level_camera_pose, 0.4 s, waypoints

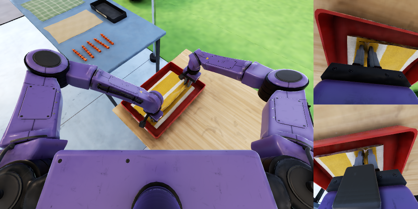R 203 637 462, 0 100 0, 74 0 -68, 17. L -18 636 221, 0 100 0, -74 0 67, 15. Base. Head 0 64. Camera 665, 0 90 44, 100 0 0
R551659365500600500574500432017 L495659305500600500426500567015 B500500500 E500500

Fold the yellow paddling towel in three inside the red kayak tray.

R551660365500600500574500432026 L496659305500600500426500567023
